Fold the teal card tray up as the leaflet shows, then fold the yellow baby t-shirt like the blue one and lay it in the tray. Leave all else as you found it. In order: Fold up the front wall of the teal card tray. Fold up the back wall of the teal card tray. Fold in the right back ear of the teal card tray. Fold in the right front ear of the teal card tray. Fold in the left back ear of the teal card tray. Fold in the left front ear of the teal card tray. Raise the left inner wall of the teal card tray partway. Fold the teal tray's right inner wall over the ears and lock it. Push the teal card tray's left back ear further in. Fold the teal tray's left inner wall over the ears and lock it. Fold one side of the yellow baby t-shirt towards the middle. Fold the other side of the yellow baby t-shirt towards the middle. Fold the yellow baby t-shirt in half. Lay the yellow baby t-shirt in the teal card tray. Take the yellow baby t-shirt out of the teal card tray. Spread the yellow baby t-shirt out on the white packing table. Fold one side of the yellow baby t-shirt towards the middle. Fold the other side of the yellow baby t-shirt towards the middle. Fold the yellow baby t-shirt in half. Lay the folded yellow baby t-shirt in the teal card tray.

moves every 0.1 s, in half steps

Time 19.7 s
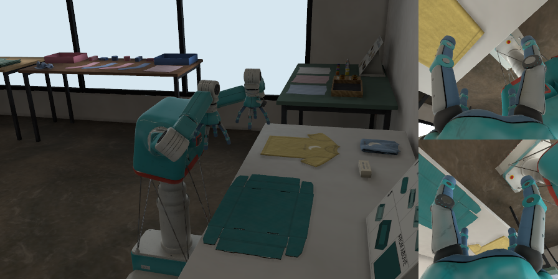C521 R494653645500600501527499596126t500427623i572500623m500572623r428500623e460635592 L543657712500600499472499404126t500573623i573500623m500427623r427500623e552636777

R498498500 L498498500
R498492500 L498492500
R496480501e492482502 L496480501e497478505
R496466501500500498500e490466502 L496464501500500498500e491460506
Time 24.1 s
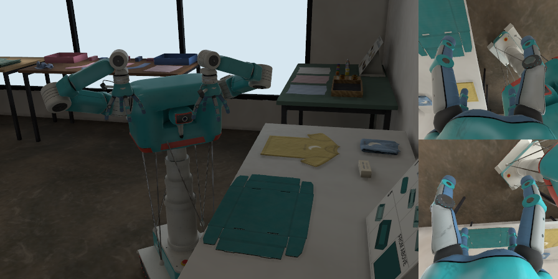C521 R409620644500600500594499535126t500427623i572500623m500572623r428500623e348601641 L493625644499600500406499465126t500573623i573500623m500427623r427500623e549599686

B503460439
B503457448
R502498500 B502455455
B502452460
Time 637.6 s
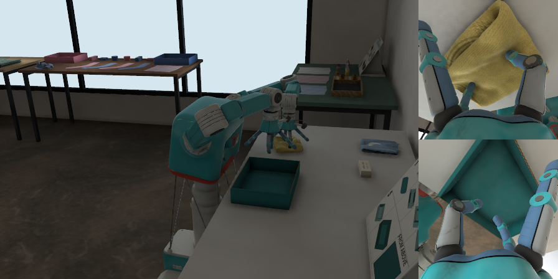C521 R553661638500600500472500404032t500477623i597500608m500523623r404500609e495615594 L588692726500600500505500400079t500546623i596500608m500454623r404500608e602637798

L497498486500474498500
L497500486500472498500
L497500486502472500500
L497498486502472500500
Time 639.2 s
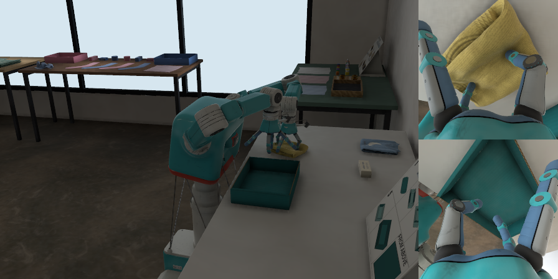C521 R553661638500600500472500404032t500477623i597500608m500523623r404500609e495615594 L586692714501600500577499436079t500546623i596500608m500454623r404500608e602634785

L499498486500472502500t500502500
L497500486500472500500t500502501
L497500486500474500500
L497500486500474500500
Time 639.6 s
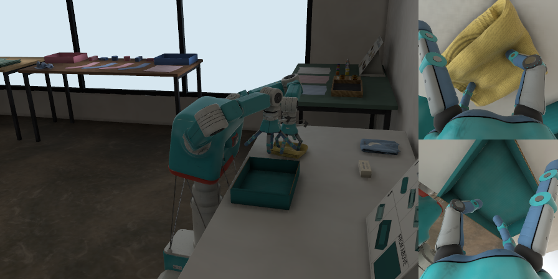C521 R553661638500600500472500404032t500477623i597500608m500523623r404500609e495615594 L586692711500600499588500453079t500547624i596500608m500454623r404500608e601633782

L497500486502472500500
L497500486500472500500t500502500
L499500488500478500500m500499501
L500500492500486502500
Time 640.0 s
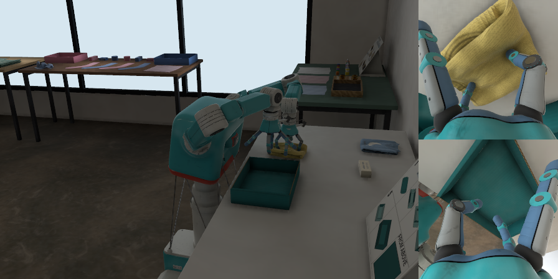C521 R553661638500600500472500404032t500477623i597500608m500523623r404500609e495615594 L585692708501600500595499470080t500547624i596500608m500453623r404500608e601632779

L499500496500492502500
Lt500500499m500502500
L498500500t500494499i499500501m500510498r501500501
Lt500489499i496500504m500517497r503500503
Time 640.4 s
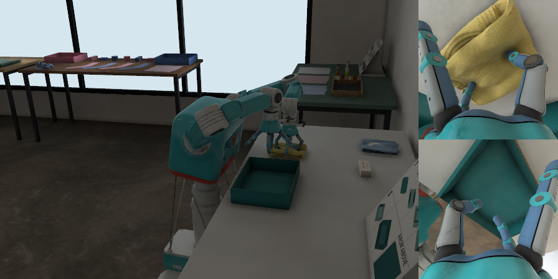C521 R553661638500600500472500404032t500477623i597500608m500523623r404500609e495615594 L585692708500600500596500472073t500545623i596500609m500458623r405500609e601632778

Lt500488499i493500505m500516497r505500504
Lt500489499i494500505m500512498r505500504
L498488500t500483496i495500504m500519495r505500504
L498472500t500477493i494500504m500527489r505500504
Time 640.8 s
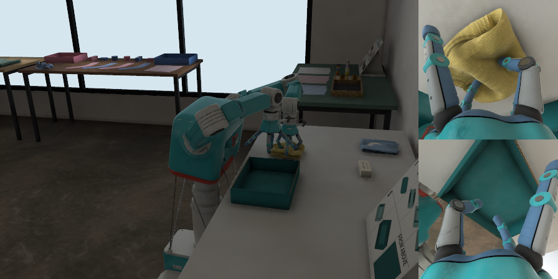C521 R553661638500600500472500404032t500477623i597500608m500523623r404500609e495615594 L585690708500600500596500472037t500527620i589500614m500478619r410500613e601632778

L499460502500508500500t500479492m500526488r506500504
L499458504500518500500t500484495i495500503m500519492r506500504
L498466509500528500500t500492499i494500503m500508499r506500504
L497474513500532500500t500515509i511500492m500477513r490500493
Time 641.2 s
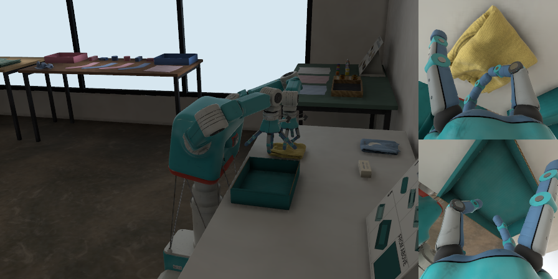C521 R553661638500600500472500404032t500477623i597500608m500523623r404500609e495615594 L585683709500600500590500457000t500510616i582500618m500498612r416500618e600629780

L497478519500534500500i511500492r489500492
L496484517500524500500i511500492
L496492509500510500500i506500495r495500496
L499496502500502500500
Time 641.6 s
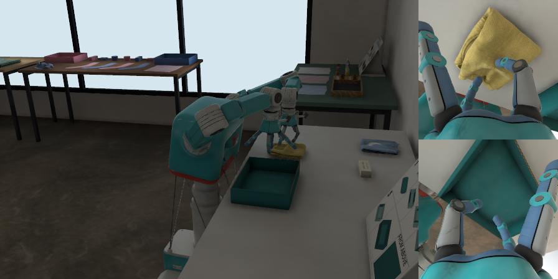C521 R553661638500600500472500404032t500477623i597500608m500523623r404500609e495615594 L585681711500600500584500445038t500526624i596500609m500475623r405500609e600629782

hold
Lm500499500
hold
L496498499503500505500
L493498496507498511500
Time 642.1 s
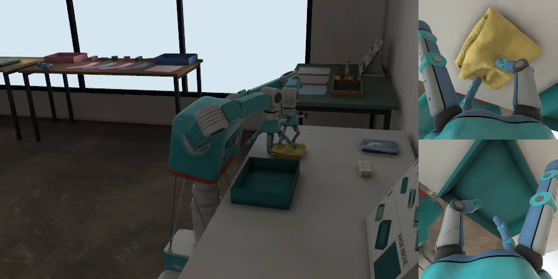C521 R553661638500600500472500404032t500477623i597500608m500523623r404500609e495615594 L585681711499600501584502445039t500526623i597500608m500474623r404500609e600629782

L490500492511498518500
L487500491516498523500
L485500491517496525500
L485500491517496525500
